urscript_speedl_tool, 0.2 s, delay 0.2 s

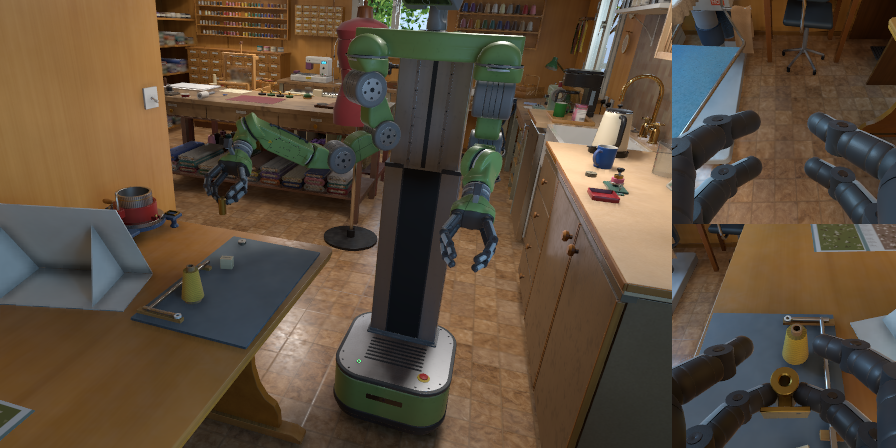R -292 450 1188, -20 58 -79, -97 0 25, 40, tips 18 -28 147, 18 28 147, -18 13 143, -18 -13 143. L 282 429 833, -26 57 -78, -95 0 32, 32, tips 18 23 147, 18 -24 147, -18 -24 146, -18 24 147. Base. Camera 706, 2 40 92, 100 -5 0

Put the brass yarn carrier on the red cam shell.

speedl(in_tool([0.000, 0.000, 0.000, 0.00, 0.00, 0.00]), a=5) # right
rq_move(173) # right
set_thumb([0.000, 0.000, 0.000]) # right
set_index([0.000, 0.000, 0.000]) # right
set_middle([0.000, 0.000, 0.000]) # right
set_ring([0.000, 0.000, 0.000]) # right
speedl(in_tool([0.000, 0.000, 0.000, 0.00, 0.00, 0.00]), a=5) # left
rq_move(190) # left
set_thumb([0.000, 0.000, 0.000]) # left
set_index([0.000, 0.000, 0.000]) # left
set_middle([0.000, 0.000, 0.000]) # left
set_ring([0.000, 0.000, 0.000]) # left
set_base([-0.046, -0.281, 0.00])
